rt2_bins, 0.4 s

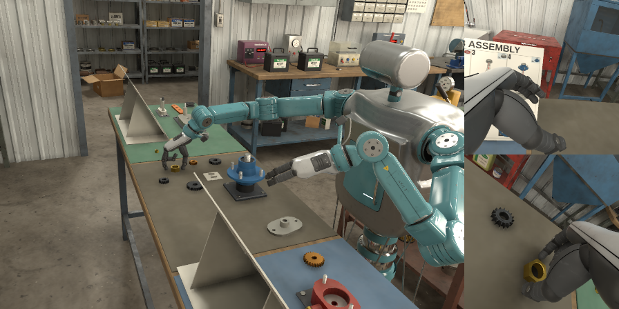R 715 -374 15, 0 0 -100, 98 -20 0, 30, tips 15 16 124, 15 78 126, 7 43 74. L 563 176 234, 23 -73 -64, -96 -29 0, 70, tips 15 -4 125, 21 -90 126, 4 -90 125. Base. Camera 1004 925 657, -34 -85 -40, -94 35 6

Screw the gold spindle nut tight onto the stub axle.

0 128 128 128 128 128 128 212 128 136 128 128 120 128 128 128 128 128 128 128 128 128 128 67 128 128 128 128 128 128 128 128 128 128 128 128
